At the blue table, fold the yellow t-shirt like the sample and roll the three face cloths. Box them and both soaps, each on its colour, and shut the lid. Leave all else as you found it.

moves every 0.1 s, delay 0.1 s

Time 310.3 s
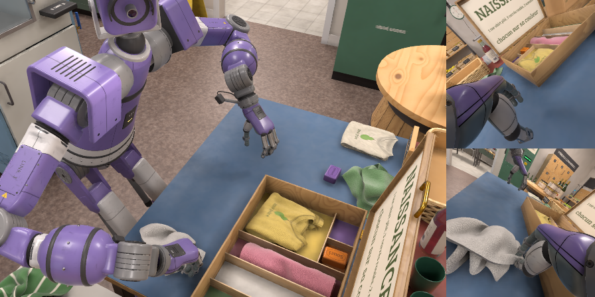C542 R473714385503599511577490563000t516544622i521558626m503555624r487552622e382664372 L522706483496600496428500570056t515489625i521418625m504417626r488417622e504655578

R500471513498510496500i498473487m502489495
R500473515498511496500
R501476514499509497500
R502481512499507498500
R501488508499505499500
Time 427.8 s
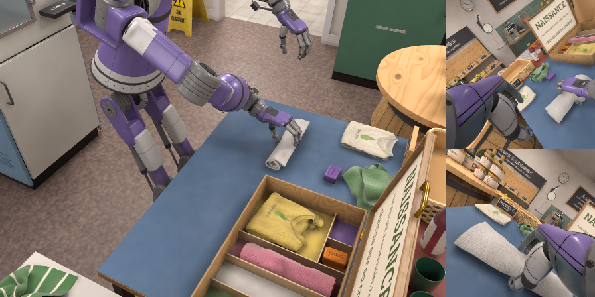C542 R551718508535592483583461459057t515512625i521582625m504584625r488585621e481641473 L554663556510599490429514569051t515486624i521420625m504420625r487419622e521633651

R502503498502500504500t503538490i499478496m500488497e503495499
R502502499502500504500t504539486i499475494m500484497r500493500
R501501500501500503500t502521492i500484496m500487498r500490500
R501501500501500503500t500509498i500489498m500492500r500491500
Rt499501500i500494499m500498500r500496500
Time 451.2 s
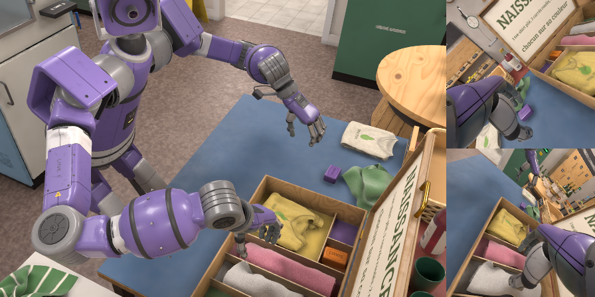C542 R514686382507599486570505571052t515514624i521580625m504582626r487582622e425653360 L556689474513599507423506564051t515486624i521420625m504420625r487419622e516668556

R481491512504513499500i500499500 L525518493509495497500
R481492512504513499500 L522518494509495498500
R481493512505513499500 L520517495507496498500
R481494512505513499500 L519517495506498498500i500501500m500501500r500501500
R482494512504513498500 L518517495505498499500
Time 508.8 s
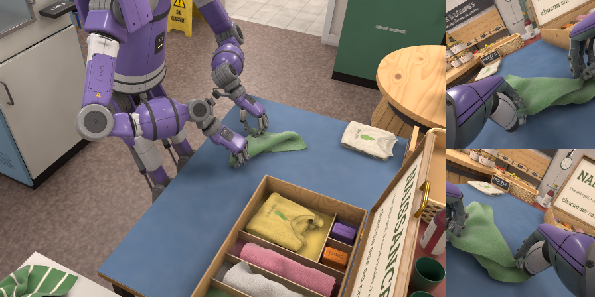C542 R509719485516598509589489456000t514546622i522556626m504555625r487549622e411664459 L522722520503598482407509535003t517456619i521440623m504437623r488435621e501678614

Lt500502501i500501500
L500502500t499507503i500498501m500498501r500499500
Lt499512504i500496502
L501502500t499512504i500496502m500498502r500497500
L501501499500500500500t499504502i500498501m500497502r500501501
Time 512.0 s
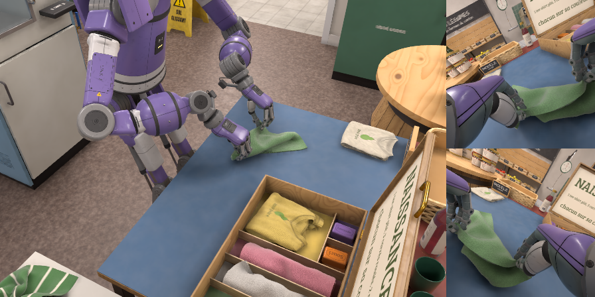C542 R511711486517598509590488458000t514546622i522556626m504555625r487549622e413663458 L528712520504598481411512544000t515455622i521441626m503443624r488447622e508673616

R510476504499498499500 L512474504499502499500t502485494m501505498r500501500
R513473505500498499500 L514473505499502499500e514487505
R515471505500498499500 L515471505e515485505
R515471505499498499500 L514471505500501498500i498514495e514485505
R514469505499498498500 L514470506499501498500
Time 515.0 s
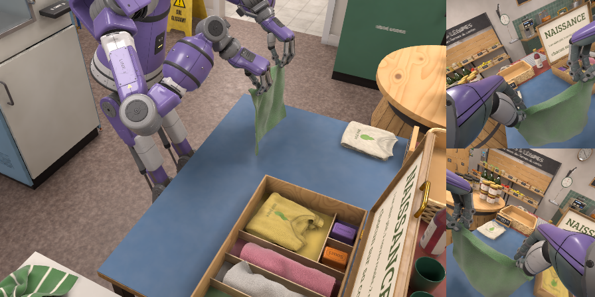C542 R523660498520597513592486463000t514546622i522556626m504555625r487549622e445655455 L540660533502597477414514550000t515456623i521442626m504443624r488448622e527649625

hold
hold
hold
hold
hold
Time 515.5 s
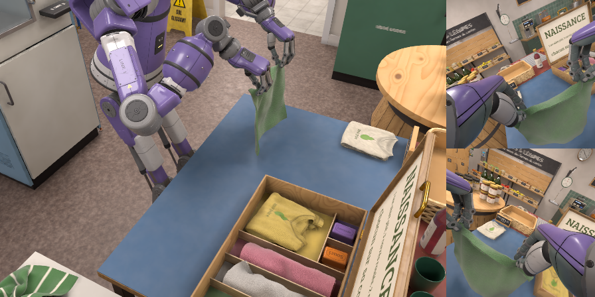C542 R523660498520597513592486463000t514546622i522556626m504555625r487549622e445655455 L540660533502597477414514550000t515456623i521442626m504443624r488448622e527649625

hold
hold
hold
hold
hold
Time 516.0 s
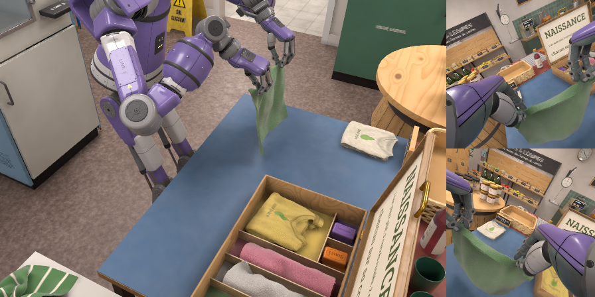C542 R523660498520597513592486463000t514546622i522556626m504555625r487549622e445655455 L540660533502597477414514550000t515456623i521442626m504443624r488448622e527649625

hold
hold
hold
hold
hold
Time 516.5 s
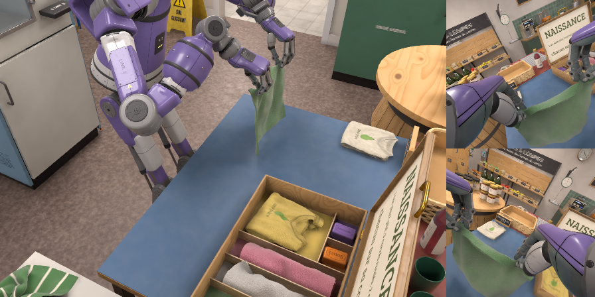C542 R523660498520597513592486463000t514546622i522556626m504555625r487549622e445655455 L540660533502597477414514550000t515456623i521442626m504443624r488448622e527649625

hold
hold
hold
hold
hold
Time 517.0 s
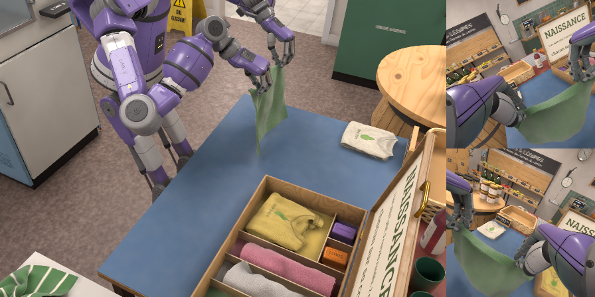C542 R523660498520597513592486463000t514546622i522556626m504555625r487549622e445655455 L540660533502597477414514550000t515456623i521442626m504443624r488448622e527649625

hold
hold
hold
hold
hold
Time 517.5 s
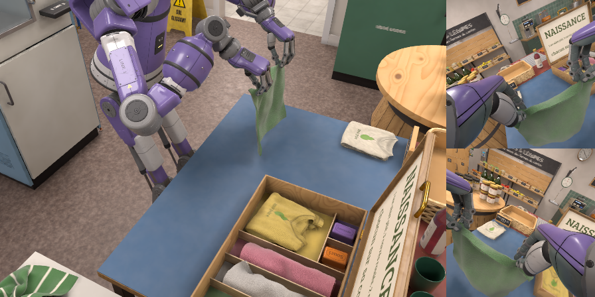C542 R523660498520597513592486463000t514546622i522556626m504555625r487549622e445655455 L540660533502597477414514550000t515456623i521442626m504443624r488448622e527649625

hold
hold
hold
hold
hold
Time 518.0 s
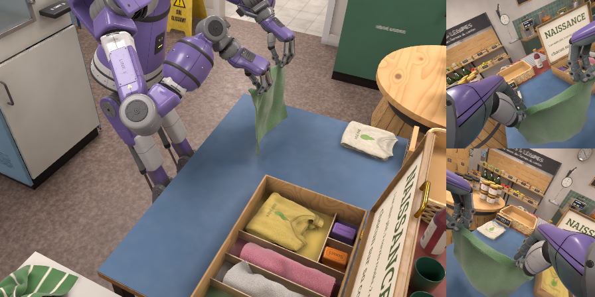C542 R523660498520597513592486463000t514546622i522556626m504555625r487549622e445655455 L540660533502597477414514550000t515456623i521442626m504443624r488448622e527649625

hold
hold
hold
hold
hold
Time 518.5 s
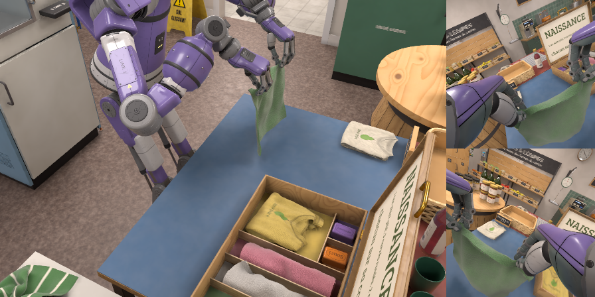C542 R523660498520597513592486463000t514546622i522556626m504555625r487549622e445655455 L540660533502597477414514550000t515456623i521442626m504443624r488448622e527649625

hold
hold
hold
R496501503501500502500 L496501502501500502500
R491503505502500504500 L491503504502500504500
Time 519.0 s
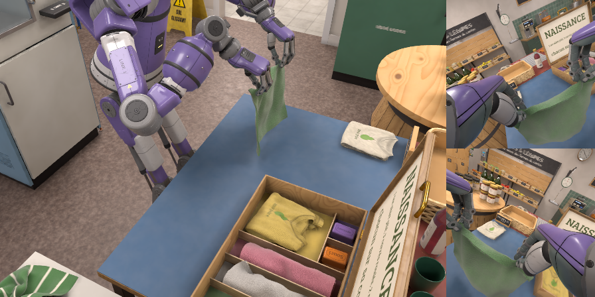C542 R523660498520597513592486463000t514546622i522556626m504555625r487549622e445655455 L540660533502597477414514550000t515456623i521442626m504443624r488448622e527649625

R488505506503500506500 L488505506502500506500
R487507506504500507500 L487507507503500507500
R491508505504500506500 L491508505503500507500
R496509502503500505500 L496509502503500506500
R501511499502500504500 L501511499
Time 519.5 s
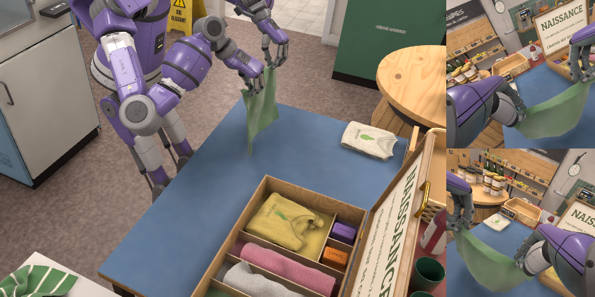C542 R517663501510598518593498462000t514546622i522556626m504555625r487549622e444656455 L534663536492598481413502550000t515456623i521442626m504443624r488448622e527649626

R504512498 L504512498
R506511497 L507511497
R508510496499500499500 L508510496
R511508495 L510508495500500499500
R512507494499500500500 L512507493
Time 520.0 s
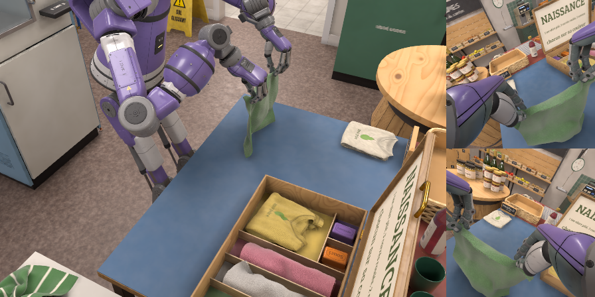C542 R521669500508598519593500462000t514546622i522556626m504555625r487549622e443657456 L538669534490598482413500550000t515456623i521442626m504443624r488448622e525651625

R513507493499500499500 L514507493500500498500
R514508493498500499500 L514507493
R514510493 L514510493501500498500
R513512493499500499500 L513512493
R512515494499500499500 L512515493500500498500
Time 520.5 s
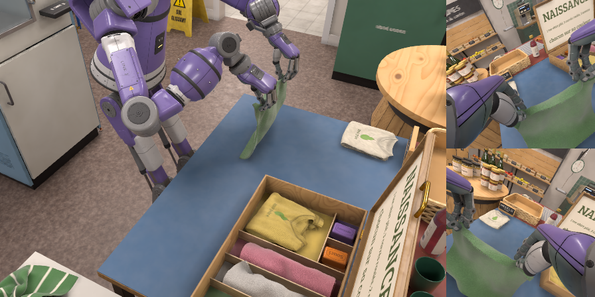C542 R527673497509598516593498462000t514546622i522556626m504555625r487549622e444658457 L544673531492598483413502550000t515456623i521442626m504443624r488448622e525652623

R513516494498500499500 L513516493
R513516493 L513517494500500499500
R514517493 L514517494
R514518493499500500500 L514518493501500499500
R515519493e504501503 L515518492
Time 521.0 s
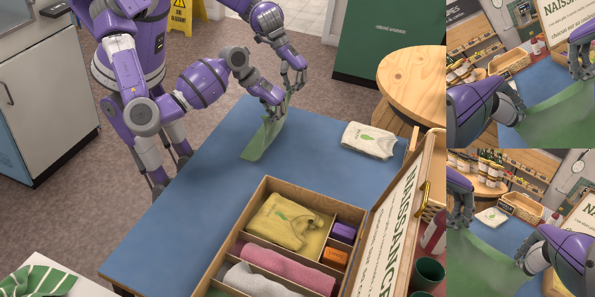C542 R534681493509599514593497462000t514546622i522556626m504555625r487549622e445660459 L551682528494598484414503550000t515456623i521442626m504443624r488448622e524655621

R515518493 L515519492
R514517492 L514518493
R512516494499500500500 L511516494500500499500
R509512495 L509511496
R505506498 L505506497
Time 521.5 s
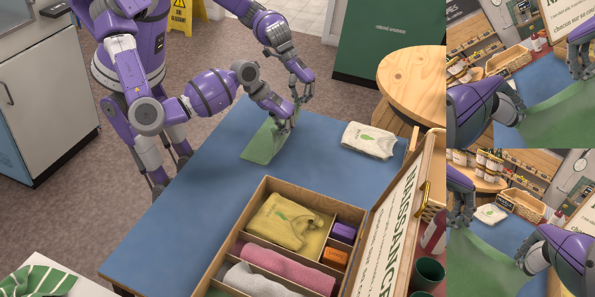C542 R541691490509599513593497463000t514546622i522556626m504555625r487549622e447661461 L558690524495599484414504550000t515456623i521442626m504443624r488448622e524657618

hold
L500500500
hold
R500501499 L500501500
R503505498 L502505499e502498499
R505510497 L505510497
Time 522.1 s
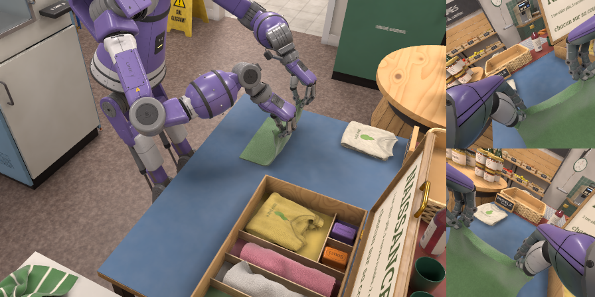C542 R542692489509599513593497462000t514546622i522556626m504555625r487549622e447661462 L559692524495599484414504550000t515456623i521442626m504443624r488448622e524658617

R509515496500500499500 L510515496500500499500
R511519494499500498500 L511519494
R513521494 L512521494499500498500
R513521494499500498500 L513521493
R513519493499500497500 L514520493498500497500t503482492i499515494m501505498
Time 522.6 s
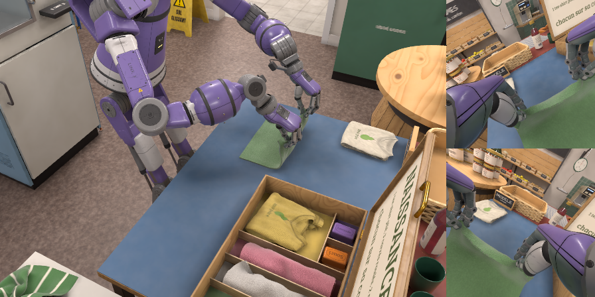C542 R548700487510599512593495463000t514546622i522556626m504555625r487549622e448663464 L564701521497599484414506550000t515456623i521442626m504443624r488448622e523659615

R513519493499500496500 L514518493498500496500t502485493i499514495
R514518493497500495500 L513518493497500495500t503480491i499516494m501506498
R515517493496500493500 L515517493497499493500t503481492
R515516493496500492500 L515516493496499492500t503482492i499515494
R514515492496501491500 L515515493496500491500t503478489i499518493m500507497r500501500
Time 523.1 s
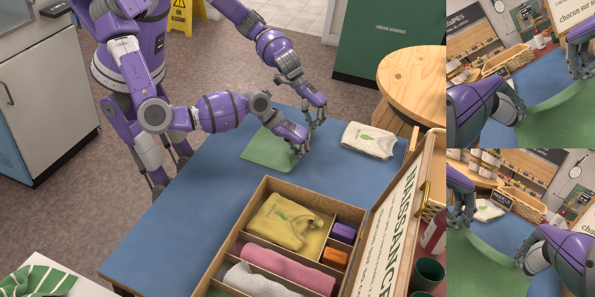C542 R555710483519598508592485463000t514546622i522556626m504555625r487549622e450666468 L572710517505598480414515550000t515455623i521442626m504443625r488448622e521663610

R511514494496501491500 L511514494496500492500t504474486i498521491m500509496
R509513495495500491500 L509513495496500491500t504470483i497523489m501510495
R506511496495500491500 L506510497495499491500t505472484i499523490
R504510498495501491500e495509510 L504510498495499490500t504479490i500519493m501507497
R502508499494501491500 L502508499496499490500i498518493
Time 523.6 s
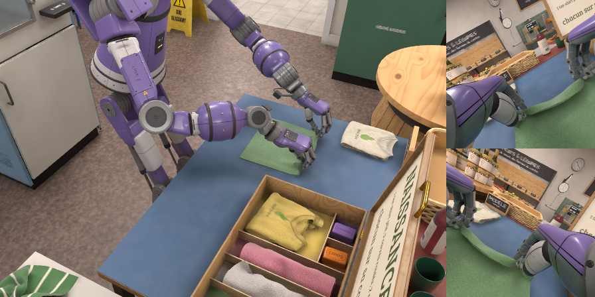C542 R561717480535594500587467464000t514546622i522556626m504556625r487549622e449671474 L578717515522594472418533547000t515455623i521441626m504443625r488449622e515669607

R502507500494501491500 L501508499496499490500t502482492i499516494m500506497
R501506500495501493500 L500506499497499492500m501507497
R500504500496501495500 L500505500498500494500
R500502500498500497500 L500502500499500496500t502483492
L500501500t501484493i497515494m500506497
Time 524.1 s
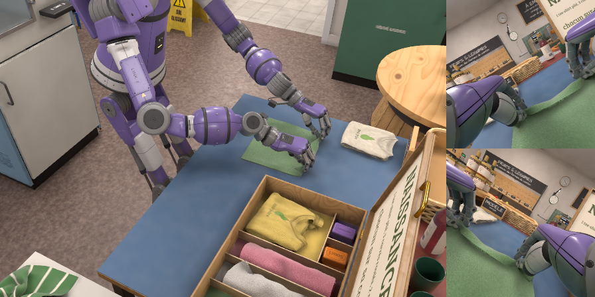C542 R562719480545589493583455466000t514546622i522556626m504556625r487549622e446675479 L579719514533589469423545545000t516455623i523442626m504443625r488449622e509673606

hold
hold
R499500500499500498500 L499500500499500499500
R498499500499500496500 L498499501497500497500
R497498501498500494500 L497498501496500495500
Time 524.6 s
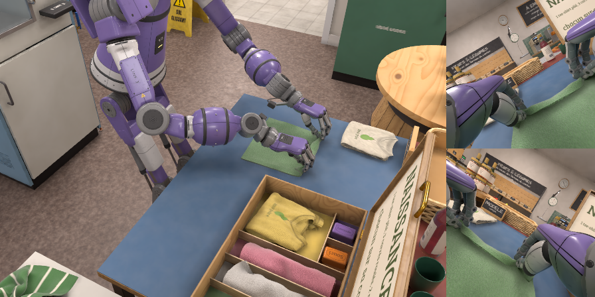C542 R562719480547588492582453467000t514547622i522556626m504556625r487549622e446676480 L579719514535588468423547544000t515455623i521441626m503443625r488449622e508674606

R497498502497500493500 L497498502496500493500e488508502
R497498503497500492500 L497498502495500492500
R496499503497500491500 L496499503495500492500
R495499502497500491500 L495499502495500492500t503482492i499517494m501507497
R494500502496500491500 L495500502495500492500t502483492i499516494
